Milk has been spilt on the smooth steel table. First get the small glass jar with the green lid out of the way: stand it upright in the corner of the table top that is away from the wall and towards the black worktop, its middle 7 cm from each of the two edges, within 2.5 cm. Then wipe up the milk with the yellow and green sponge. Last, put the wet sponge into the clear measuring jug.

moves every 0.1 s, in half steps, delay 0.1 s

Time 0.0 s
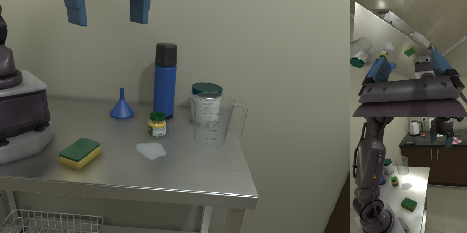C526 R479511358500600500427500432094e417459400

hold
R500504506500498500500
R501512517500494500500
R503528538499486498500
R505542559499480498500
R506554576499474498500
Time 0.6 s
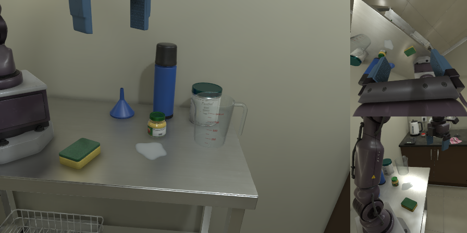C526 R480517366501600500433500425094e415458403

R506562586498470496500
R504566594498468496500
R504566594499468498500
R506566593499468498500
R506566593500468496500
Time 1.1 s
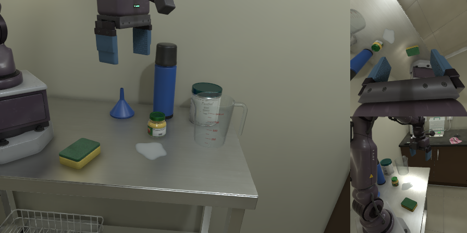C526 R481534390503600499457500410094e413456409

R506566593500468496500
R506566593499468498500
R506566593499468498500
R504566594498468496500
R504562587500466496500
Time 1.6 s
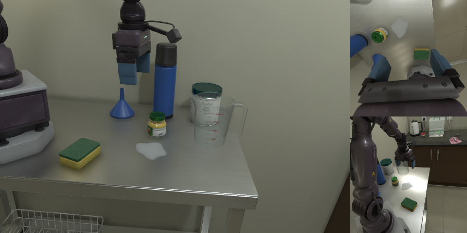C526 R483552414507600499486500401094e420458413

R505554574500464496500
R506556571498472496500
R504566576499486498500
R505570578501496497500
R506566571500500496500
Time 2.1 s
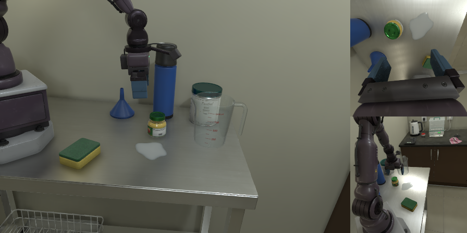C526 R484569435509600500506500400094e432464419

R504554557
R502536536501500497500
R501518519
hold
hold
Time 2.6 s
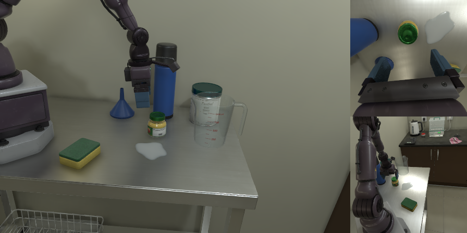C526 R485577444511599500506500400094e438469426

R502502499
R506508500500500496500
R513516499501500491500
R523530497501500487500
R533544497500500480500e528528521
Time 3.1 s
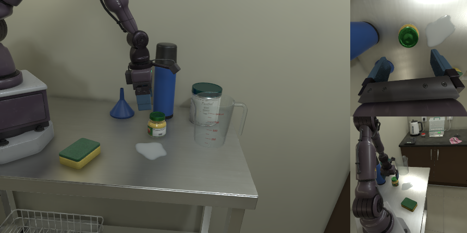C526 R487580444516599501505500400094e439470426

R536554498501500478500e533538527
R530556500501500482500
R520542500502500488500
R511526500501500493500
R506518500500500496500
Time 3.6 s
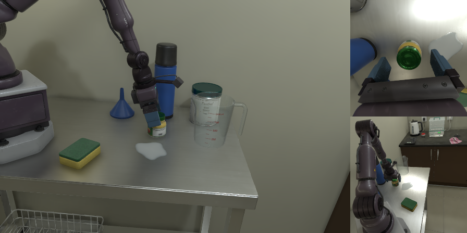C526 R494593443530595502506500400094e446479434

R504518500
R505518502498500496500e509514507
R506518500e510516504
R504522498e513516495
R501520497e516516482
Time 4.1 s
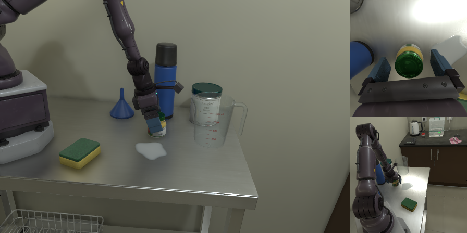C526 R495598443532595501506499400094e449483436

R504516500501502497500e517514473
R505508502502502495500e511510480
R503504501e503504492
hold
R500500500500500500460
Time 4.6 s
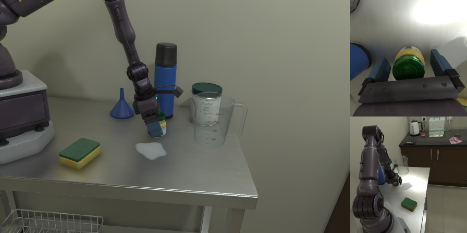C526 R496600443534594502505500400094e451486432

R500498500500500500460
R500500500500500500464
R500500500
hold
hold
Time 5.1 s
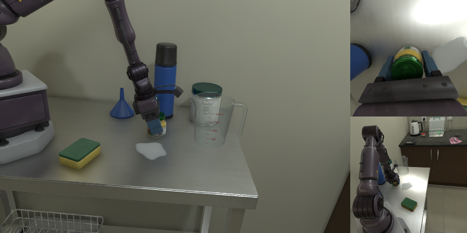C526 R496600443534594502505500400059e451485432

hold
R500492500e493492509
R500478500e485484515
R503462501e482472488
R502450499e484466452
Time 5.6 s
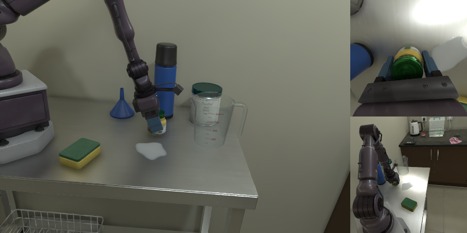C526 R496597443534594502505500400059e450484434

R499450498
R498460501
R498476501500498500500
hold
R500498500
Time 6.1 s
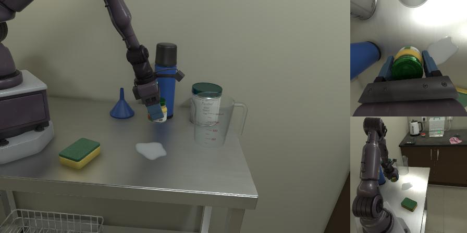C526 R496587443534594502505500400059e446477424

hold
hold
R506500489500502500500
R515500474
R527498452500506500500
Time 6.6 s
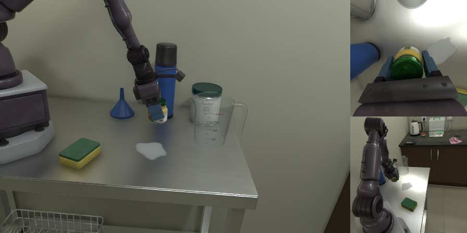C526 R497588441534594502505500400059e447478422

R539498434500508500500
R548498417500508500500
R555500410500510500500
R564498408500510500500
R570498412500510500500
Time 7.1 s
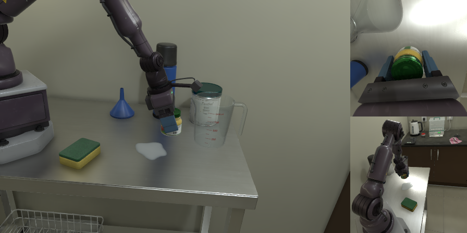C526 R511588420534594499496500400059e449484402

R577498420499510498500
R582500427499510498500
R590498434499510498500
R590500441499510498500e525580477
R581510451499510498500
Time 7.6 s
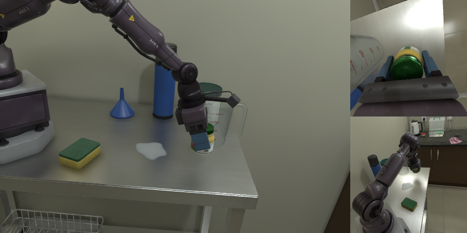C526 R533588401533594496487500401059e454501391

R567524457499508498500
R549538471499504498500
R535548479
R521544489
R511532495
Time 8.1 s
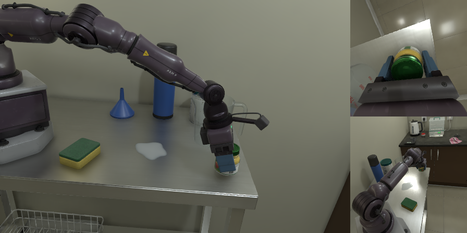C526 R544597393533594494483500401059e459518392

R504516500
R501508502500500500521
hold
hold
hold
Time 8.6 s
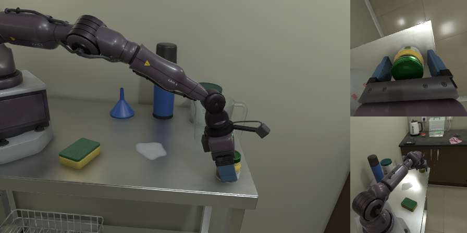C526 R545600392534594494483500401080e460523393

hold
hold
R494490502
R484476504500500500510
R469452504
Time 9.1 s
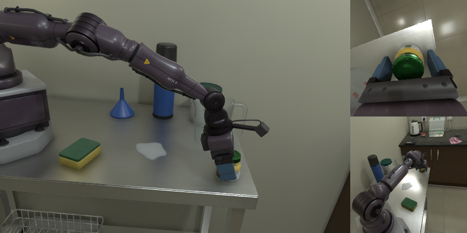C526 R544598393534594494483500401090e459519392

R453438507500500500504
R440442508499496503500
R432458509498488505500
R433476506496478510500
R438490507493470514500
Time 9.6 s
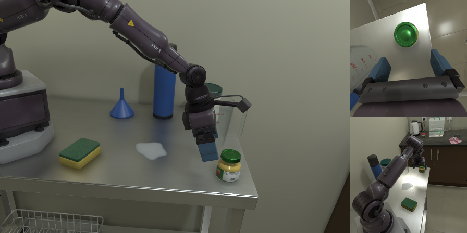C526 R530586394532594495489498401094e453500388

R431498507492466516500e474472479
R423500508492466516500e472470479
R419502508492466516500e470468485
R417502509492466516500
R419502508492466516500
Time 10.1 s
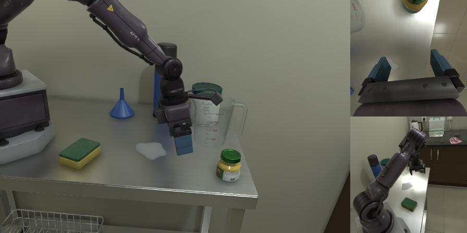C526 R511585396520598495520491402094e445491383

R419502508492466516500
R419502508492466516500
R418500506491466515500
R418500506491464515500
R418500506492466516500
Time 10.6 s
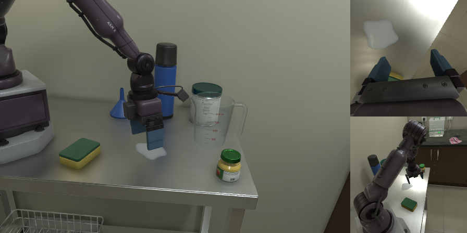C526 R489585398509599492550488414094e438482383

R418500506492466516500
R418502506492466516500e479480502
R420502505492466516500e481482501
R420500505492466516500
R420500505492466516500
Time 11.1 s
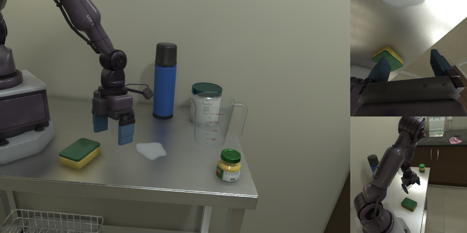C526 R467585400498599485576492436094e433476384

R420500505491468515500
R427500507493470514500
R435500506495472513500
R451500503496480510500
R470500502496488506500
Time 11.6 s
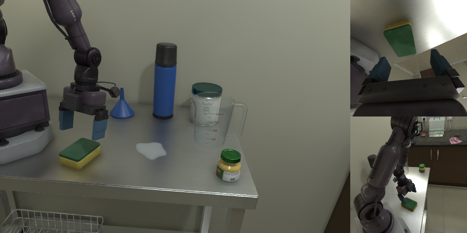C526 R447585401491597477592499461094e429470388

R487500501
hold
hold
R503508507
R506518515
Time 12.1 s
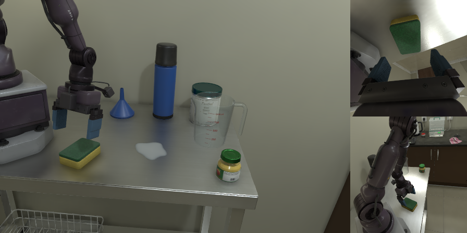C526 R446586402491597476593500463094e430471389

R510534524
R512546530
R510556524
R508556514e548558495
R503546507
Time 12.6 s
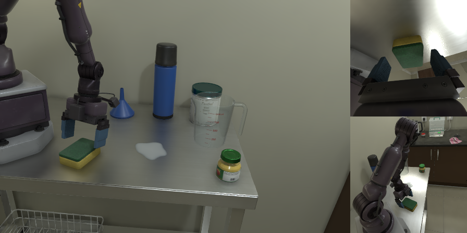C526 R448597407490597476593500463094e441480390

R501530502
R500514500
hold
hold
R500498500500500500460
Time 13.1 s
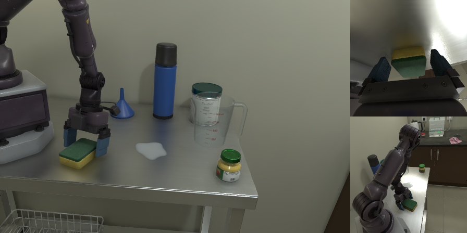C526 R448602408491597476593500463094e446487389

R500500500500500500460
R500500500500500500460
R500500500500500500475
hold
hold
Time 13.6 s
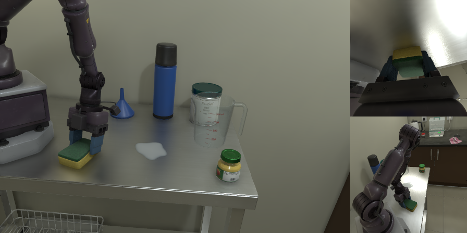C526 R448602408491597476593500463046e446487389

hold
hold
R499500498
R499494498
R500486500
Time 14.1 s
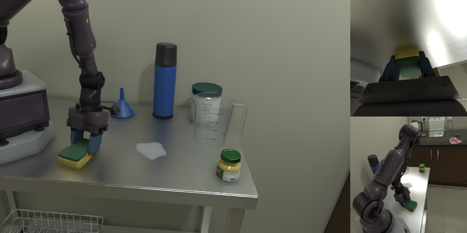C526 R448602408491597476593500463046e446486389

R501474502
R500466500
R499470498
R500478500
hold
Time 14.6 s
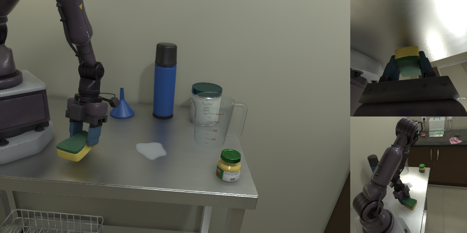C526 R448595408491597476593500463045e441480390

hold
hold
R511500506500502500500
R525500513500508500500
R546502526502516499500
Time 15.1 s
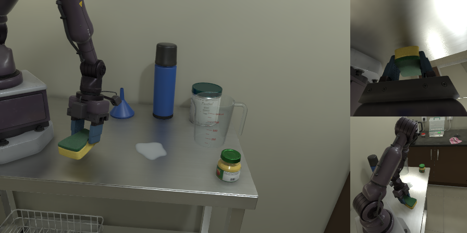C526 R450594409490597476592500461045e441480390

R565504540502524499500
R582504550502528499500
R590506555502532499500
R595506556502534499500e540548518
R595506556501534497500e539550521
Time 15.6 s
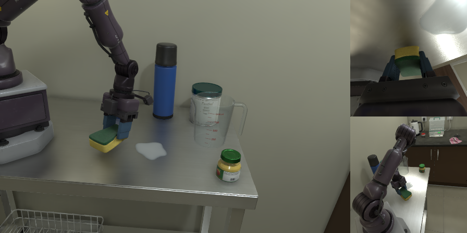C526 R472595422485597481578500438045e450490394

R592504555503532497500
R584506551503530497500
R565514540501522497500
R545524525499512498500
R532532504
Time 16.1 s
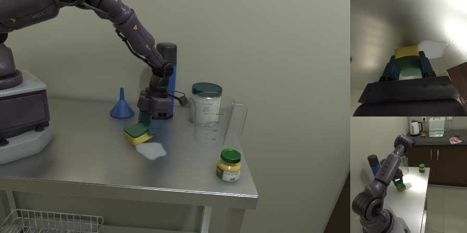C526 R490598433482597486563500422045e457500401

R526532489500502500500
R528520473
R532508463501500497500
R533504454
R533502454
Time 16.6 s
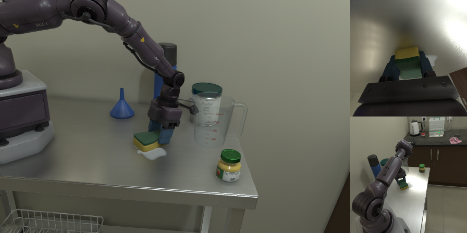C526 R499603427482597486561500421046e460507400

R533502454
R533502454
R529502451e499522481
R519504453
R494502466
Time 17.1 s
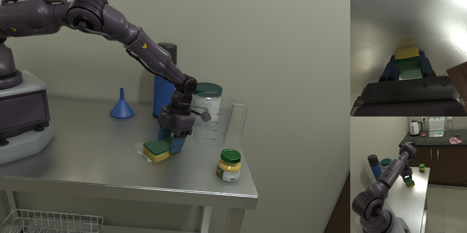C526 R506603416482597487561500421046e460512396

R469502483
R459502506
R460502528
R463502541
R465504545
